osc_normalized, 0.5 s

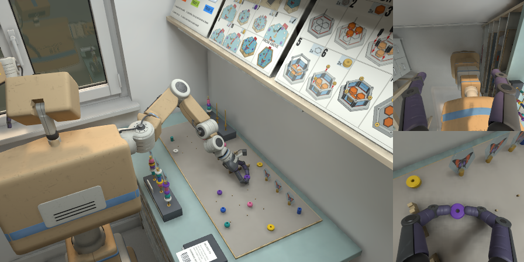R -45 -708 10, -36 -54 -76, -84 55 0, 21, tips 0 -21 129, 0 17 129. L 397 97 320, 0 0 -100, 0 -100 0, 126, tips 0 75 146, 0 -74 147. Base. Camera -953 -87 1001, 77 -32 -56, -42 -91 -5

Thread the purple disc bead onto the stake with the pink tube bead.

[0.024, 0.000, 0.081, 0.000, 0.000, 0.007, 0.90, 0.000, -0.033, 0.026, 0.000, 0.055, 0.051, -0.001, -0.003, 0.000, 0.000, 0.000, 0.000, -1.00, 0.000, 0.000, 0.000, 0.000, 0.000, 0.000, 0.000, 0.000, 0.000]
